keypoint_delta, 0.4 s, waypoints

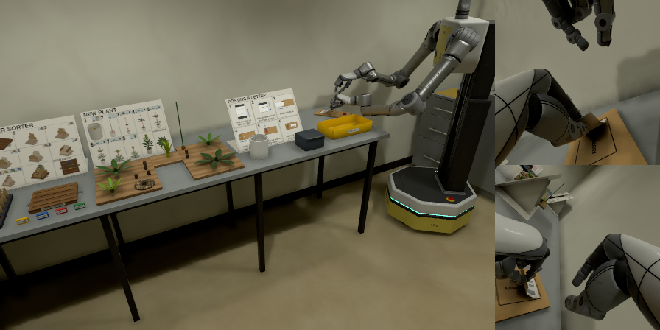R 592 624 2198, -48 87 13, -86 -44 -26, 8, tips 16 33 134, 17 67 135, 7 47 80, -11 43 71. L 542 718 2132, -54 75 37, 67 65 -35, 0, tips 17 -43 134, 18 -56 135, 7 -47 71, -11 -45 64. Base. Camera 1530, -2 47 88, 100 5 0

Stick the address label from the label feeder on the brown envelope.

R500500500504502502496498499t500500500i500501500m500500500r500500500 L501501500t498495498i501505498m500500500r500500500 B500500500
